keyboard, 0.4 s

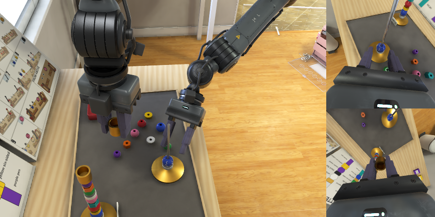R -90 453 398, 0 100 0, 95 0 -31, 29. L 30 664 515, -35 61 -71, -90 0 44, 44. Base. Camera 738, 0 71 70, 100 0 0

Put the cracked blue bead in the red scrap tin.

R> x29 L> a9 f9 s19 x4
